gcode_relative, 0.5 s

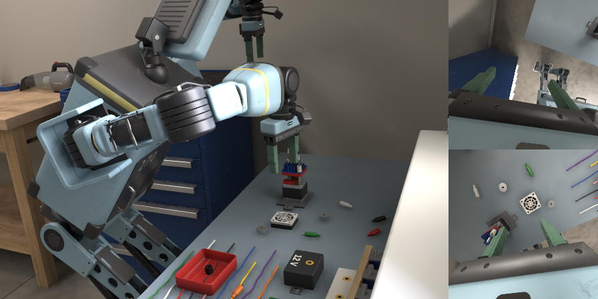R 507 -58 153, 0 1 -100, -41 -91 0, 70. L 308 416 342, 0 0 -100, 0 -100 0, 110. Base. Camera 783 -1174 599, -34 88 -33, 94 33 -9

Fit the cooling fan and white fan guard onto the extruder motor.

T1 G91 G1 X2.1 Y-24.6 Z-97.7 A-0.2 B-0.2 C15.4 S69.6
